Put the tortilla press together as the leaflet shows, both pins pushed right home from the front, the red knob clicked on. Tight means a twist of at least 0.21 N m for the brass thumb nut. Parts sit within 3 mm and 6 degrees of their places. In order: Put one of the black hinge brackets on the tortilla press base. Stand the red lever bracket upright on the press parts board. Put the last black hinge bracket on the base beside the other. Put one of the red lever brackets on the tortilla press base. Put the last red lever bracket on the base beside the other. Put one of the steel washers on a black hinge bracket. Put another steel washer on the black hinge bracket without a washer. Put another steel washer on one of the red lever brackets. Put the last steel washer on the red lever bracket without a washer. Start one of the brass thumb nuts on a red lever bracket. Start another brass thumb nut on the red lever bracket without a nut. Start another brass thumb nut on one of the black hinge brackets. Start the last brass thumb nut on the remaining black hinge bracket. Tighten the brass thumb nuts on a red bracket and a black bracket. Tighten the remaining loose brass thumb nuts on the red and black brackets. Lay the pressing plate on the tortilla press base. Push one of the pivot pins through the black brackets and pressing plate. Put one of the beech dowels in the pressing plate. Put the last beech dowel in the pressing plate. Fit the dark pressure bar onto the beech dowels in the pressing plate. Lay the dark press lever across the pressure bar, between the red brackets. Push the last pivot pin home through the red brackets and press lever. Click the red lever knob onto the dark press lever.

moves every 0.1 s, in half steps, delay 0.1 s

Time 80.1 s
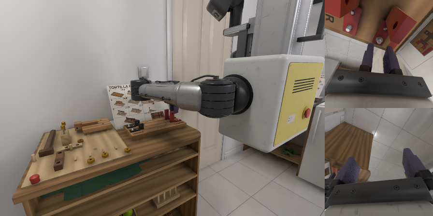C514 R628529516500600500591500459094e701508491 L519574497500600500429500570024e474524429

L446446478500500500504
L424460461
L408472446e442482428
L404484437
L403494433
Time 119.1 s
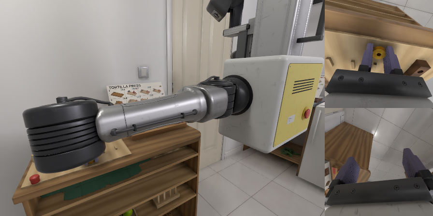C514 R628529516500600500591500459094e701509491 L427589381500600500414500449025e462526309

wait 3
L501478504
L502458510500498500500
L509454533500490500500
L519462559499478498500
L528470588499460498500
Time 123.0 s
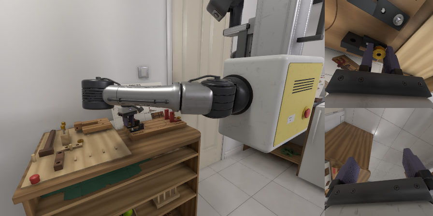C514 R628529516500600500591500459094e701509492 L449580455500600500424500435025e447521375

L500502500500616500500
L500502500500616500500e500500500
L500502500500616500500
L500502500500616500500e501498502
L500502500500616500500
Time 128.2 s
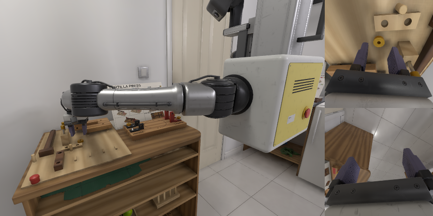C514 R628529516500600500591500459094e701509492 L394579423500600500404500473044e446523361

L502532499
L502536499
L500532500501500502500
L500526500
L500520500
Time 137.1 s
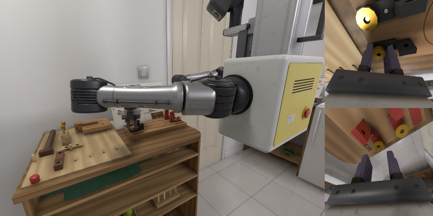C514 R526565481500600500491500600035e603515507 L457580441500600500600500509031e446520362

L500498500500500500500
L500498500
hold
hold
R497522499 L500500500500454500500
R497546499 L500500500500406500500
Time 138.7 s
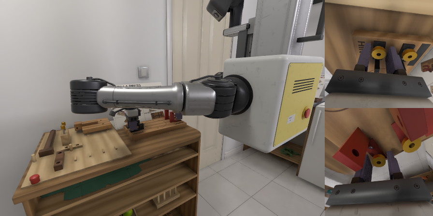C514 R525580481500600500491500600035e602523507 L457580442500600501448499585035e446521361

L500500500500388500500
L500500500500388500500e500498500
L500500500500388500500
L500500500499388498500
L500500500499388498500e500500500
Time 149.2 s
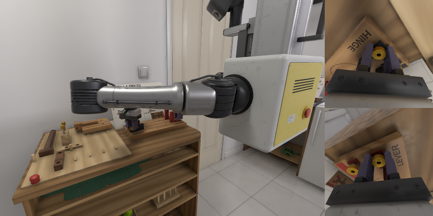C514 R525580481500600500518500402027e602524507 L457581441500600500412500547027e446521361

R498498501500612500500e498494501 L500498500500612500500
R498498501500612500500 L500498500500612500500
R498498501500612500500 L500498500500612500500
R498498501500612500500 L500498500500612500500
R498498501500612500500 L500498500500612500500e501496502
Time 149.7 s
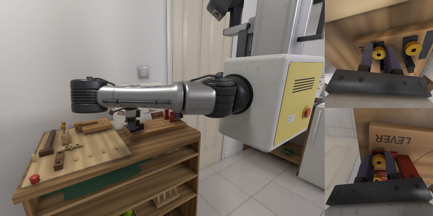C514 R525580481500600500423500436027e602523507 L457581441500600500497500600027e446520362

R498498501500612500500 L500498500500612500500
R498498501500612500500e498494501 L500498500500612500500
R498498501500612500500 L500498500500612500500
R498498501500612500500 L500498500500612500500
R500498500499604498510 L500498500500604500510
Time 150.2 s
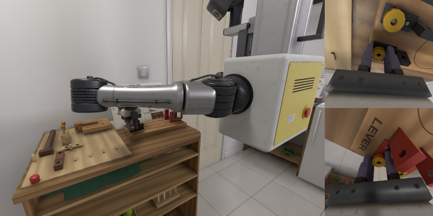C514 R525580481499600500403499525027e602523507 L457581442500600500580500560027e446520362

R500498500499566498508 L500498500500566500508
R500498500500528500500 L500498500500528500500
hold
hold
R500500500
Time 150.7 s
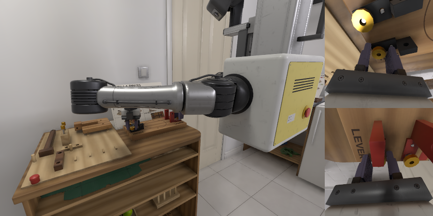C514 R525580481499600500437500577037e602523507 L457580442500600500600500501035e446521362

hold
hold
hold
R500500500500454500500 L500500500500454500500e501494502
R500500500500406500500 L500500500500406500500
R500500500500390500500 L500500500500390500500
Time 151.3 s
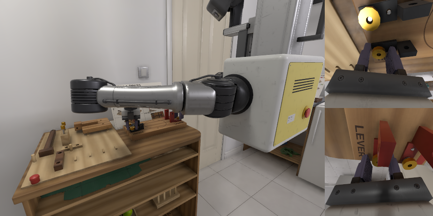C514 R525580481500600500420500560035e602523507 L457581442500600500597500525035e446520362

R500500500500388500500e499492498 L500500500500388500500e500500500
R500500500500388500500 L500500500500388500500
R500498500500388500500 L500500500500388500500
R500500500500388500500 L500500500500388500500e500498500
R500500500500388500500 L500500500500388500500
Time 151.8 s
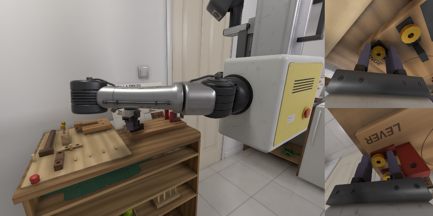C514 R525580481500600500408500461035e602523507 L457581442500600500526500596035e446521362

R500500500500388500500 L500500500500388500500
R500500500500388500500 L500502500498388501500e500496500
R500500500500388500500 L500498500500388500500
R500500500500388500500 L500498500500388500500
R500500500498388501500 L500500500500388500500
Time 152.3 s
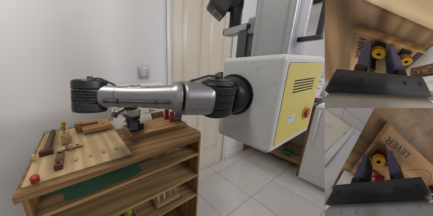C514 R525580481500600500489500401035e602523507 L457580442500600500429500570035e446520362

R500500500498388501500 L500502500500388500500e500498500
R501500502500388500500 L500500500500388500500
R501500502500390500500 L500498500500390500500
R500500500500390500500 L500500500500390500500e501496502
R500500500500388500500 L500500500500388500500
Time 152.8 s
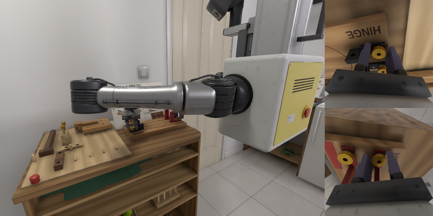C514 R525580481500600500581500441035e602523507 L457580441500600500404500473035e446521362

R500500500500388500500e500494500 L500500500500388500500
R500500500500388500500 L500500500500388500500
R500500500500388500500 L500500500500388500500
R500500500500388500500 L500500500500388500500
R500500500500388500500 L500500500500388500500e500498500
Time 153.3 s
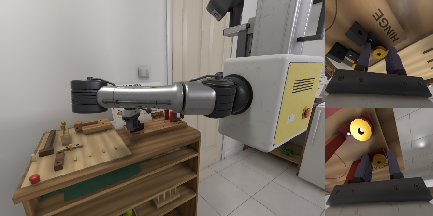C514 R525580481500600500591500542035e602523507 L457580442500600500476500403035e446520362

R500500500500388500500 L500500500500388500500
R500500500500390500500 L500500500500390500500
R500500500500396500465e501502502 L500502500500396500465e499498498
R500500500499432498500 L500500500501432502500
R500500500500474500500 L500498500501474502500
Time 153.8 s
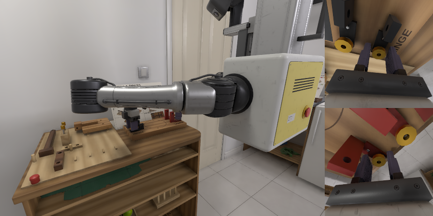C514 R525580481500600500521500598035e602523507 L457581442501600500563499422035e446520362

R500500500500494500500 L500500500500494500500
hold
hold
hold
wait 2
R500500500500546500500 L500500500500546500500
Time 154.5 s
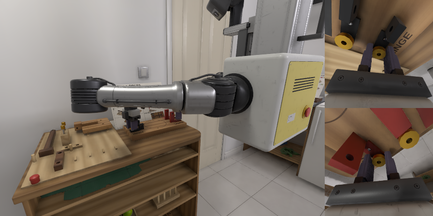C514 R525580481500600500509500600027e602523507 L457580441500600500572500431027e446520362

R500500500500594500500 L500500500500594500500
R500500500500612500500 L500500500500612500500e501500502
R500500500500612500500e498496501 L500500500500612500500
R500500500500610500500 L500500500500610500500
R500500500500612500500 L500500500500612500500
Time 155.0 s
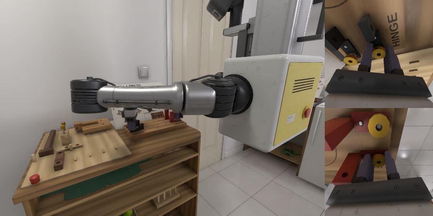C514 R525580481500600500582500557027e602523507 L457580441500600500493500400027e446520362

R500500500500612500500 L500500500500612500500e501496502
R499502498500612500500 L500500500500612500500
R499502498500612500500 L500500500500612500500
R499502498500612500500 L500500500500612500500
R499502498500612500500e497494499 L500500500500612500500e501494502
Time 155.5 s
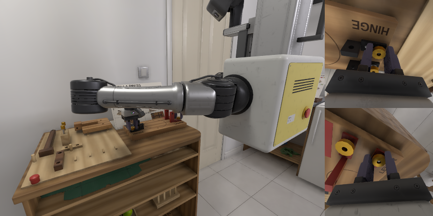C514 R525580481500600500590500457027e602524507 L457581441500600500410500456027e446521362

R497502499500612500500 L500500500500612500500
R497502499500612500500 L500500500500612500500
R497502499500612500500 L500500500498612501500
R497502499500612500500 L500500500498612501500e500496500
R498502501500612500500 L500500500500612500500
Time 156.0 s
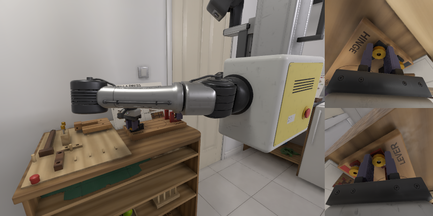C514 R525580481500600500507500400027e602523507 L457581441500600500417500556027e446521362

R498502501500612500500 L500500500500612500500
R498502501500612500500 L500500500500612500500
R498502501500612500500 L500500500500612500500e500498500
R498502501500612500500 L500500500500612500500
R498502501500612500500 L500500500500612500500
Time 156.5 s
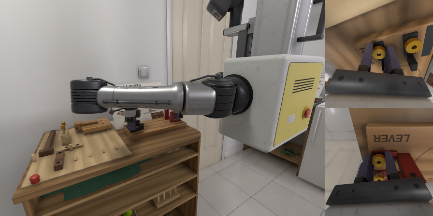C514 R525580481500600500417500444027e602524507 L457581441500600500508500600027e446520362

R498502501500612500500 L500500500500612500500e501498502
R498502501500612500500e498496501 L500500500500612500500
R498502501500612500500 L500500500500612500500
R499504503500612500500 L500500500500612500500
R501504502500606500510 L500500500500604500510
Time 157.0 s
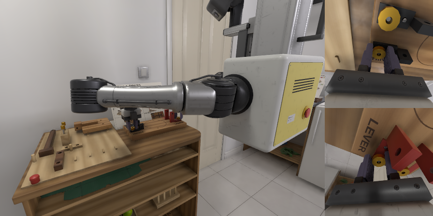C514 R525580481500600500411500545027e602523507 L457581441500600500591500542027e446520362

R500504500500568500508 L500500500500568500508e501494502
R500504500500528500500 L500500500500528500500
hold
L500500500
L500500500500500500500
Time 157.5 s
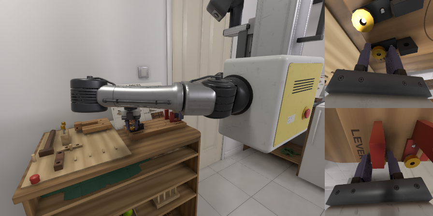C514 R525581481500600500437500577035e602524507 L457581441500600500600500502035e446520362

hold
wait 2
R500500500500460500500 L500500500500454500500
R501498502500420500500 L500500500500406500500
R501500502500406500500 L500500500500388500500
R500500500500404500500 L500500500500388500500e500500500
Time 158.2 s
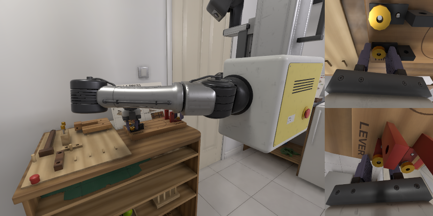C514 R525581481500600500417500556035e602524507 L457581441500600500594500535035e446520362

R499500498500404500500 L500502500500388500500
R500500500500404500500 L498500501500388500500e500498500
R500500500500404500500 L500500500500388500500
R500500500500406500500 L500500500500390500500
R500500500500404500500 L500502500500388500500e501496502
